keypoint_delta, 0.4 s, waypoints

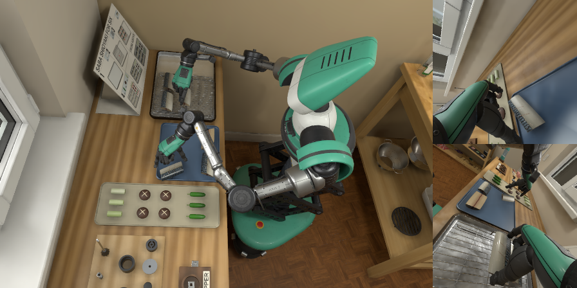R -5 1115 965, -1 100 -1, -25 -1 -97, 58, tips 15 -3 125, 15 95 126, 6 45 63, -10 42 56, -22 41 51. L -43 1113 616, 14 93 -33, 96 -4 29, 71, tips 15 12 123, 15 -105 124, 6 -44 74, -10 -40 66, -22 -39 59. Base. Camera 1191, 10 84 54, 99 -12 0

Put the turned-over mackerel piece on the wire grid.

R499521499497499488505501517t500519502i501482502m500500500r500500500l500500500 L503520493501502509494501503t500500500i500501501m500500500r500500500l501500500 B500500500
